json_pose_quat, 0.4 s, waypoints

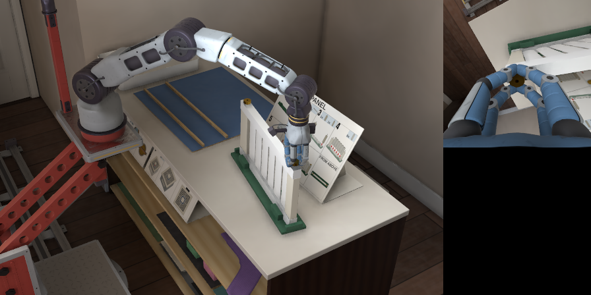R 638 -606 266, 0 0 -100, 35 94 0, 0, tips 19 -3 146, 18 4 146, -18 3 145, -18 -3 146. Base. Camera -318 -1787 1404, 41 70 -58, 86 -51 0
{"arm": {"position": [0.638, -0.606, 0.266], "rotation": [0.000, -0.177, -0.984, -0.001], "gripper": 0.000, "thumb": [0.019, -0.003, 0.146], "index": [0.018, 0.004, 0.146], "middle": [-0.018, 0.003, 0.145], "ring": [-0.018, -0.003, 0.146]}, "base": [0.000, 0.000, 0.000]}

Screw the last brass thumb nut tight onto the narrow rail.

{"arm": {"position": [0.638, -0.605, 0.264], "rotation": [0.000, -0.621, -0.783, -0.001], "thumb": [0.018, 0.005, 0.142], "index": [0.018, -0.007, 0.140], "middle": [-0.018, -0.008, 0.140], "ring": [-0.018, 0.009, 0.140]}}
